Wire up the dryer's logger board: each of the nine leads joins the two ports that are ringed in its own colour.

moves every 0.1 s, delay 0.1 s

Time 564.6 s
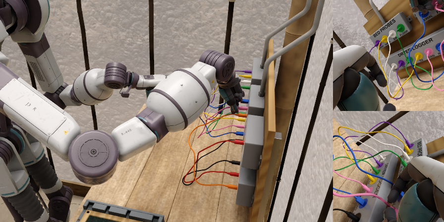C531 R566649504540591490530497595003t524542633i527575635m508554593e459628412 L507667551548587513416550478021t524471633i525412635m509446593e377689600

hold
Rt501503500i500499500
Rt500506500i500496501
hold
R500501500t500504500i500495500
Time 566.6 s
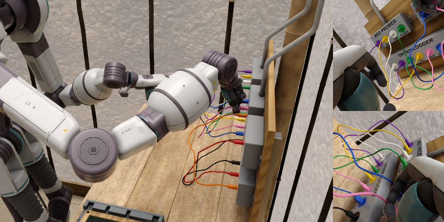C531 R568649503540591491530497595000t527548632i528568635m508555581e459628413 L506667551548587513416550478021t524471633i525412635m509446593e377689600

R513504492t499512495i502489494
R514504493
Rt499513494i502488493
R512503493
Rt498514494i501487493m500500499
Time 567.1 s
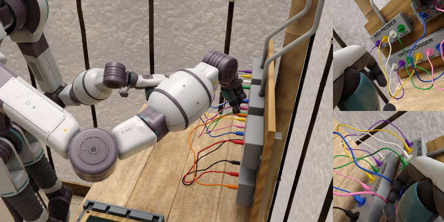C531 R568649503540591491529497595000t527548632i528568634m508555582e459628414 L506667551548587513416550478021t524471633i525412635m509446593e377689600

hold
R513502492t499515494i502486493
hold
Rt498515493i500485492m500501499
hold
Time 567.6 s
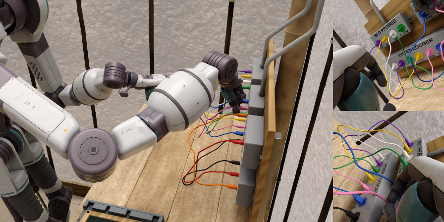C531 R568649503540591491529497596000t527549632i527568635m508555580e459628414 L506667551548587513416550478021t524471633i525412635m509446593e377689600

Rt500516492i503484491m500501498
hold
hold
R515503492
R517503493
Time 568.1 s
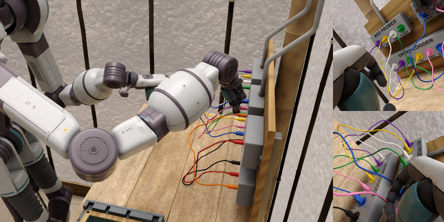C531 R568649503540591491529497596000t528549632i529568635m508556579e460628414 L506667551548587513416550478021t524471633i525412635m509446593e377689600

R518502492
R517500491
R517500489
R516501487
R516503487
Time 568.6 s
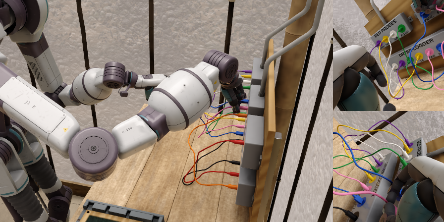C531 R568649503540591491529497596000t528549632i529568635m508556579e460627414 L506667552549587513416550478021t524471633i525412635m509446593e377689600

R516505488
R517506489
R517507491
R517506491
R517504491
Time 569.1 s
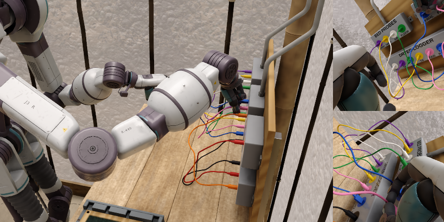C531 R568649503540591491529497596000t528549632i529568634m508556579e459628414 L506667551548587513416550478021t524471633i525412635m509446593e377689600

R517502490
hold
hold
R509501495t498515493
R502500499t497507496i500491495m500499504e499498496
R501501500t497494501i499504499m500500507e499498496
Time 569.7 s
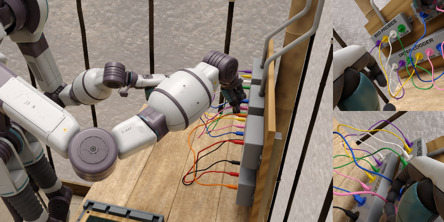C531 R568649503540591490530497595000t528549632i529568635m508556579e459628413 L506667551548587513416550478021t524471633i525412635m509446593e377689600

R501500499t496486501i498514500m500498510
R500496499t497485502i498515501m500500508
R496491500t497485502i497513501m500500507
R492482501t498488502m500500504
R487472502t500497500i499501500
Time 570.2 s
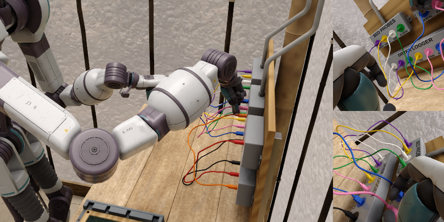C531 R567647503540591490530497595017t524533633i526584635m508555591e459626412 L507668551548587513416550478021t524471633i525412635m509446593e377689600

R481462499501502500500t500502500
R473462495501506500500t500504499i500498500
R464478487502511501500t500503500
R457498481503516502500
R454515475503519503500
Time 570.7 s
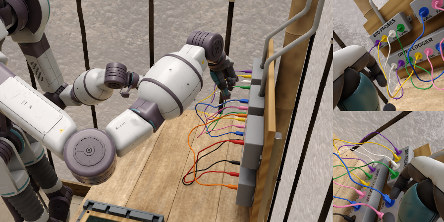C531 R554632501538592488540495591015t524534633i526583635m508554592e455625403 L507667551548587513416550478021t524471633i525412635m509446593e376689600

R455520475503520502500
R456522475503520502500
R456524476504520502500
R456523476503520502500
R456524476503520503500
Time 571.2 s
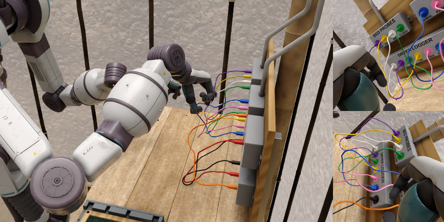C531 R531643488531594482569491572015t524534634i526583635m508554592e437635390 L507667551548587513416550478021t524471633i525412635m509446593e377689600

R456524475503519503500
R456525475503519503500
R456525475502520502500
R457524475502520502500
R457524475503520502500e464509485
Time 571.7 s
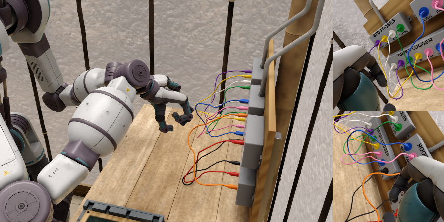C531 R508655476521596479589490544015t524534634i526583635m508554592e418643381 L507667551548587513416550478021t524471633i525412635m509446593e377689600

R457524475503520503500e464507485
R458524476502519503500e465507487
R461523478502517503500e467507489
R470518483501514502500e475505491
R480512488501510502500e484503495
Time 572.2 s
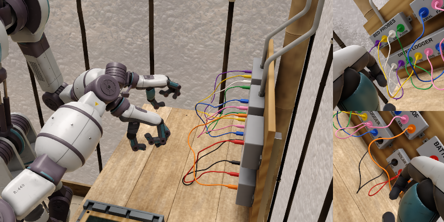C531 R487666464511597480599492513015t524534634i526583635m508554592e401646374 L507668551548587513416550478021t524471633i525412635m509446593e376689600

R491505494
R498503498
hold
hold
hold
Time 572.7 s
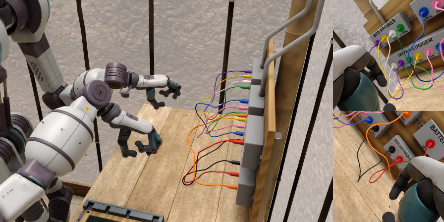C531 R483668462509598480599493507015t524534634i526583635m508554592e399646373 L507667551548587513416550478021t524471633i525412635m509446593e377689600

hold
hold
hold
hold
hold
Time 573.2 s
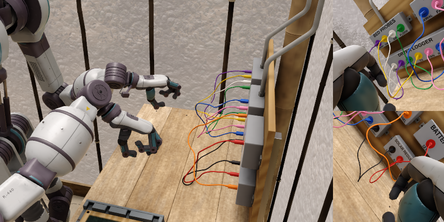C531 R483668462508598480599493507015t524534634i526583635m508554592e399646373 L507667551548587513416550478021t524471633i525412635m509446593e377689600

hold
hold
hold
hold
hold
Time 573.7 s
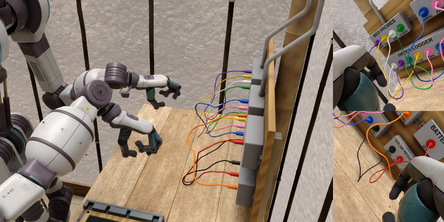C531 R483668462508598480599493507015t524534634i526583635m508554592e399646373 L507667551548587513416550478021t524471633i525412635m509446593e377689600

done
